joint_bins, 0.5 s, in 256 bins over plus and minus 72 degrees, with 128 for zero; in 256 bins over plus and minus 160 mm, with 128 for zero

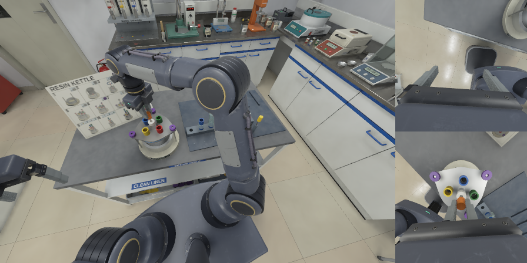R joints -40 41 -8 67 -11 84 -12, 479 29 239, -1 0 -100, 75 -66 0, 20. L joints -22 -19 -20 106 -26 93 2, 271 341 286, 0 0 -100, 0 -100 0, 110. Torso joints 486. Base. Head -22 55. Camera 38 -25 659, 53 -22 -82, -37 -93 0

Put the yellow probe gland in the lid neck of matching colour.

128 128 128 128 128 128 128 75 128 128 128 128 128 128 128 255 128 128 128 128 128 128
